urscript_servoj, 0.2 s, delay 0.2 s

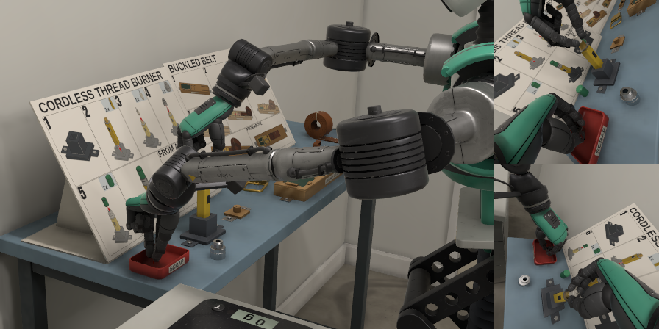R joints 100 8 -89 81 -108 66 -138, 524 137 128, -7 -5 -100, 81 59 -8, 3, tips 14 36 124, 24 55 125, 6 53 124, -10 43 56, -22 42 51. L joints 101 71 -110 96 115 -33 -45, 552 285 29, 16 -4 -99, -62 77 -13, 1, tips 14 -36 124, 24 -56 126, 6 -48 125, -10 -43 56, -22 -41 51. Torso joints 239. Camera 92 1262 530, 28 -91 -31, -95 -31 3
servoj([1.7499, 0.1387, -1.5593, 1.4209, -1.8899, 1.1597, -2.4155]) # right
rq_move(247) # right
set_thumb([0.014, 0.036, 0.124]) # right
set_index([0.024, 0.055, 0.125]) # right
set_middle([0.006, 0.053, 0.124]) # right
set_ring([-0.010, 0.043, 0.056]) # right
set_little([-0.022, 0.042, 0.051]) # right
servoj([1.7614, 1.2317, -1.9182, 1.6683, 2.0147, -0.5799, -0.7792]) # left
rq_move(252) # left
set_thumb([0.014, -0.036, 0.124]) # left
set_index([0.024, -0.056, 0.126]) # left
set_middle([0.006, -0.048, 0.125]) # left
set_ring([-0.010, -0.043, 0.056]) # left
set_little([-0.022, -0.041, 0.051]) # left
set_torso([0.239])

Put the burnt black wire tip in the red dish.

servoj([1.7523, 0.1360, -1.5578, 1.4159, -1.8812, 1.1676, -2.4214]) # right
rq_move(229) # right
set_thumb([0.015, 0.032, 0.124]) # right
set_index([0.024, 0.059, 0.125]) # right
set_middle([0.006, 0.057, 0.125]) # right
set_ring([-0.010, 0.044, 0.055]) # right
servoj([1.7622, 1.2344, -1.9136, 1.6706, 2.0160, -0.5861, -0.7817]) # left
rq_move(236) # left
set_thumb([0.015, -0.032, 0.124]) # left
set_index([0.023, -0.060, 0.126]) # left
set_middle([0.006, -0.051, 0.125]) # left
set_ring([-0.010, -0.044, 0.055]) # left
set_little([-0.021, -0.041, 0.051]) # left
